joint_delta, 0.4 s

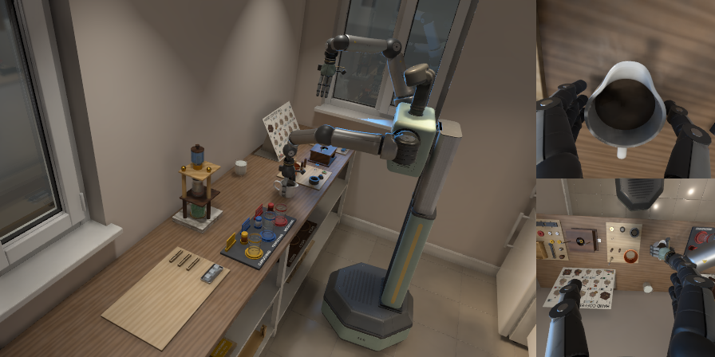R joints 156 12 -142 80 -84 66 40, 525 -195 562, 0 0 -100, 0 100 0, 126, tips 0 -75 145, 23 74 147, 0 74 147, -23 74 147. L joints 88 -1 -125 55 -61 20 62, 608 41 43, -5 1 -100, -2 100 1, 110, tips 0 65 145, 23 -62 146, 0 -63 147, -23 -63 147. Torso joints 792. Base. Camera 192 1832 1198, 24 -82 -52, -94 -33 9

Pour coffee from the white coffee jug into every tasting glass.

L500502501503501498501487t500491500i500508500m500507500r500507500 B500500500
